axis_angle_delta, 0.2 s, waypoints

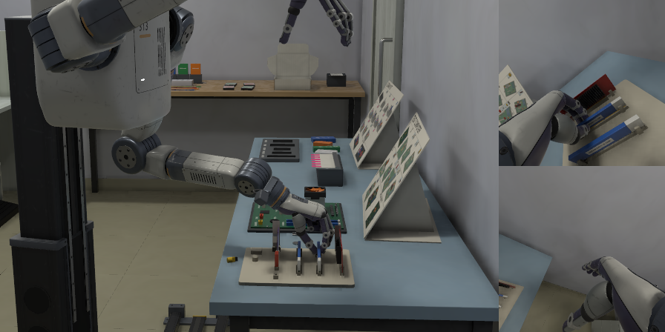R 451 17 1336, 0 0 -100, 100 0 0, 96, tips 15 -12 123, 21 106 124, 4 106 125, -13 107 122, -28 104 102. L 414 263 841, 25 5 -97, -94 -21 -26, 2, tips 15 -39 124, 24 -56 125, 6 -56 125, -10 -40 59, -21 -40 54. Base. Camera 749 -1410 1431, -28 93 -23, 96 29 0

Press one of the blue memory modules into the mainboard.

right position: 0.0 0.0 0.0
left position: 0.1 0.0 0.1; rotation: -0.14 -0.95 -0.27 0.1; gripper: 0.0; thumb: 0.1 -1.5 -0.5; index: -0.2 0.7 -0.2; middle: -0.1 0.8 -0.4; ring: 0.0 -0.1 -0.2; little: 0.0 -0.1 -0.1
base: 0.0 0.0 0.0
